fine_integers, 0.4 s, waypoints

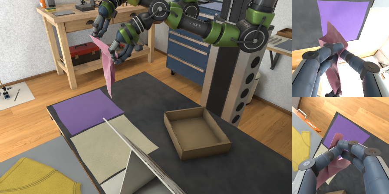R 546 -251 309, 56 4 -83, -61 -67 -44, 0, tips 0 -5 143, 12 4 145, -12 7 146. L 537 -59 268, 35 -33 -88, 94 11 33, 0, tips 0 4 145, 12 -3 146, -12 -4 147. Base. Camera 826 645 617, -43 -70 -58, -86 51 1
54622,-25095,30892,-25347,11187,-7496,0,0,-495,14307,1152,377,14456,-1152,676,14553,53739,-5897,26807,18197,19129,69,0,0,428,14533,1152,-307,14646,-1152,-401,14724,0,0,0

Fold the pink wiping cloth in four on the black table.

55535,-25446,29262,-24114,13734,-5834,0,0,-90,14113,1152,205,14382,-1151,242,14371,54027,-5678,27018,18276,19392,1209,0,0,-1557,13412,1151,1282,13835,-1152,1305,13850,19,-13,-2
